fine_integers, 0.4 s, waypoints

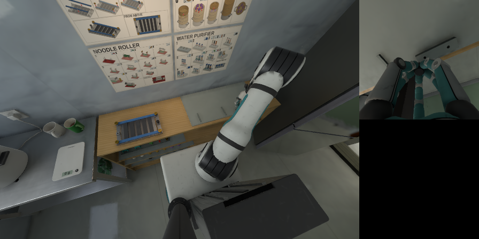R 415 -461 876, 0 0 -100, -99 -14 0, 18, tips 0 -16 146, 16 -5 146, 10 14 146, -10 14 146, -16 -5 146. Base. Camera 6 163 1631, 49 -15 -86, -30 -96 0
41484,-46054,87550,-23758,20549,-41,1795,0,-1627,14596,1576,-515,14615,974,1431,14638,-1039,1388,14625,-1610,-519,14562,0,0,0

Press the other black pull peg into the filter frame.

42653,-31851,88259,-26222,17280,-34,334,0,30,13653,-709,240,13077,-326,-670,13137,417,-547,13164,492,223,13159,-3,-12,-1
